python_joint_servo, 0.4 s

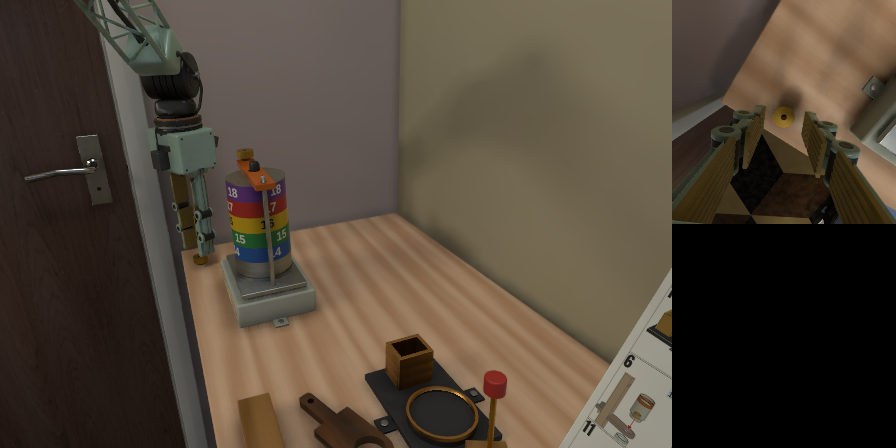R joints -67 70 58 0 53 40, 438 938 856, 0 -1 -100, 45 -89 1, 50. Torso joints 236. Camera 408 -43 1273, 31 87 -39, 94 -35 -3
arm.servo_j([-1.161, 1.217, 1.012, -0.003, 0.919, 0.696])
arm.gripper.move(0.050)
torso.move(0.236)

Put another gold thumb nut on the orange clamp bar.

arm.servo_j([-1.160, 1.221, 1.013, -0.003, 0.910, 0.697])
